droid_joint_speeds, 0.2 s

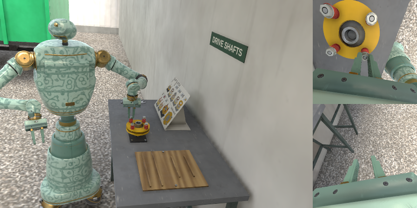R joints 36 54 -65 127 31 -82 -86, 456 -218 76, 71 4 -70, 5 -100 0, 33. L joints 40 58 -36 114 115 -131 -112, 409 337 132, 0 1 -100, -33 -94 0, 16. Torso joints 378. Base. Camera 1786 -248 890, -80 44 -40, 44 89 10

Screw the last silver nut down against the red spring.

[0.00, 0.00, 0.00, 0.00, 0.00, 0.00, 0.00, 0.70, -0.20, -0.18, 0.33, -0.02, 0.07, -0.35, -2.00, 0.88, 0.000, 0.000, 0.000, 0.00]
